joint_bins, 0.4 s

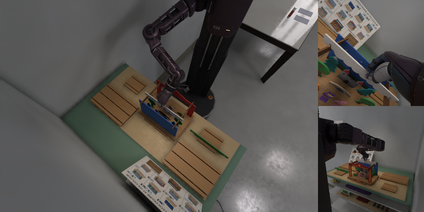R joints 68 42 -88 96 29 -75 84, 576 -186 1080, 6 -9 -99, 94 -33 9, 0, tips 12 33 104, 20 45 105, 5 44 105, -9 36 47, -18 35 43. Torso joints 886. Base. Camera 975 -73 1953, -40 -14 -90, -33 94 0

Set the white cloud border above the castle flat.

124 127 127 125 124 131 130 0 128 128 128 128 128 128 128 128 128 128 128 128 128 128 128 128 128 128 128
